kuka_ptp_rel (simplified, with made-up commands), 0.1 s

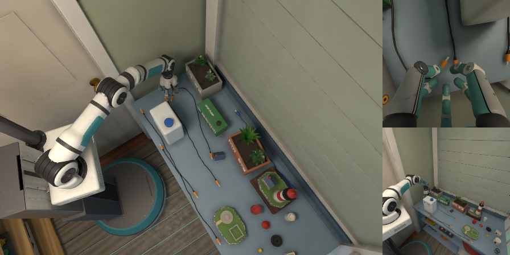R joints -39 79 50 -3 59 -90, 578 399 71, -9 -14 -99, -65 76 -5, 35, tips 0 -25 146, 24 -7 147, 15 21 146, -15 21 147, -25 -8 147. Torso joints 874. Base. Camera 529 -332 1474, 7 32 -95, 95 -32 -4

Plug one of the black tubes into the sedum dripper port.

PTP_REL {A1 0.45, A2 1.68, A3 -1.51, A4 -0.08, A5 -0.19, A6 -0.40}
GRIP(34.8)
